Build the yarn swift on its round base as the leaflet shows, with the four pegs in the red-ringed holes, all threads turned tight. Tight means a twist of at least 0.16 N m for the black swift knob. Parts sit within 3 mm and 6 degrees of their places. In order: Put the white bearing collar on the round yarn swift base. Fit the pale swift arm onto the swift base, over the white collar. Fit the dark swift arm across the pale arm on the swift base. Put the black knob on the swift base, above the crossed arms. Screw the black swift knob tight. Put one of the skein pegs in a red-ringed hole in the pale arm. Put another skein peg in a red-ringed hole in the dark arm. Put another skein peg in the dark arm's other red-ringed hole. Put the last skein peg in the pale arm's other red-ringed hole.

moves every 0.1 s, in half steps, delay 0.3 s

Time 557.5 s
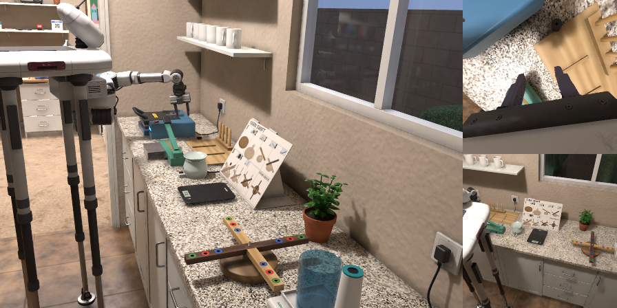C519 R436642826513598517599486501052e339594808

hold
hold
hold
R507510507
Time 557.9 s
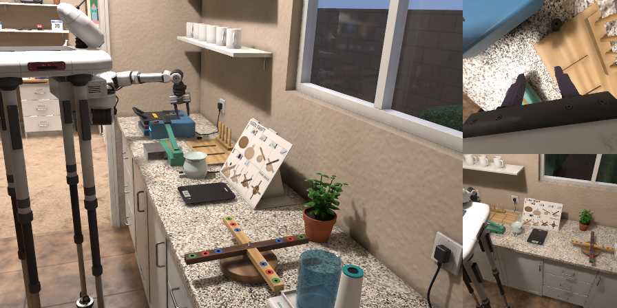C519 R436642825513598517599486501052e340594808

R516520519
R527536531
R536548542
R543556550
R547560555
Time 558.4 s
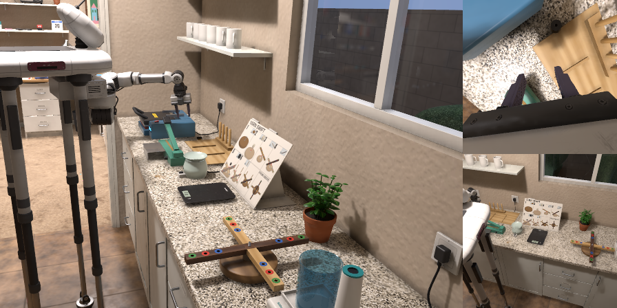C519 R439645828513598516599486501052e343596809

R545562554
R545560551
R536554542
R527548534
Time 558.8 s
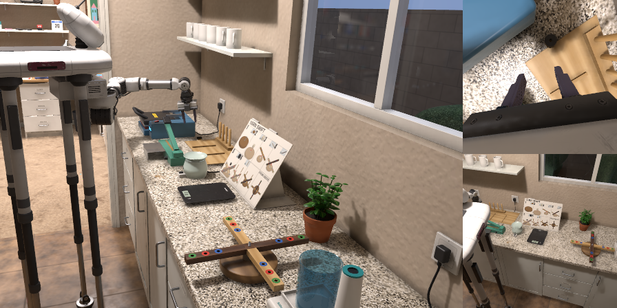C519 R448658839513598516599487501052e354604811

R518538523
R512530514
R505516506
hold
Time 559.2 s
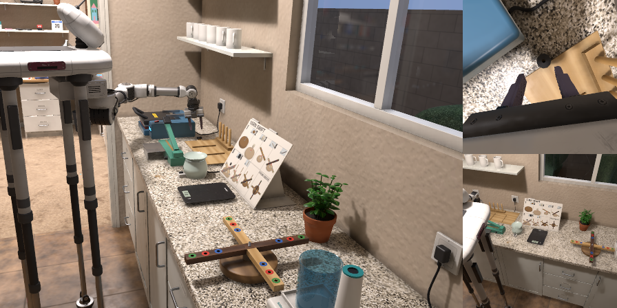C519 R455669847513598516599487501052e362610811

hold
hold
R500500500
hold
